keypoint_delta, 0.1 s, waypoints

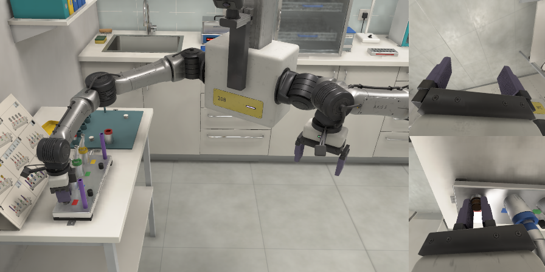R -435 794 913, 0 100 0, -23 0 97, 18. L 299 548 772, 0 100 0, -84 0 54, 94. Base. Camera 851, 1 53 85, 100 -2 0

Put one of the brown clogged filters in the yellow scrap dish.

R500460501495500518503500482 L500500500 B500500500
